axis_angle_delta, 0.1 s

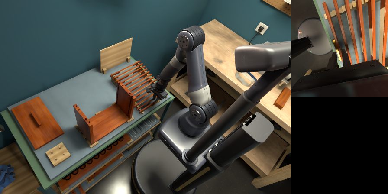R 355 -10 85, 0 0 -100, 100 2 0, 18. Base. Camera -63 687 1146, 36 -49 -79, -65 -74 17

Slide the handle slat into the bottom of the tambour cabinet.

position: 0.1 0.0 -1.6; rotation: -0.10 -0.99 0.12 0.1
base: 0.0 0.0 0.0
